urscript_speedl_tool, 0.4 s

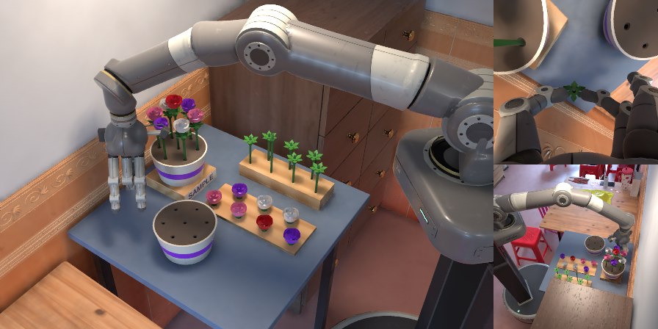R -286 930 1032, 0 100 -5, 5 -5 -100, 20, tips 0 -25 158, 30 99 174, 0 18 160, -30 104 172. Base. Camera 1827, 0 65 76, 100 0 0

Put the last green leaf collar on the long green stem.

speedl(in_tool([0.032, 0.017, -0.261, -0.01, -0.01, 0.08]), a=5)
rq_move(246)
set_thumb([0.000, 0.000, 0.000])
set_index([0.000, -0.004, 0.003])
set_middle([0.000, 0.000, 0.000])
set_ring([0.000, -0.009, 0.004])
set_base([0.000, 0.000, 0.000])
